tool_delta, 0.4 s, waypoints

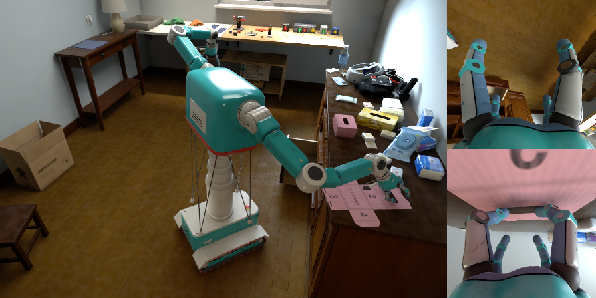R 754 895 932, 67 74 -5, 58 -48 66, 62, tips 0 -36 123, 38 0 123, 0 40 123, -40 0 123. L -89 710 2050, -6 97 23, -82 -18 54, 126, tips 0 73 123, 73 0 123, 0 -73 123, -73 0 123. Base. Camera 924, 0 58 82, 100 0 0

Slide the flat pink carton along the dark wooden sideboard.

R475447488514487520509t500490500i504500501m500500500r500500500 L500499499
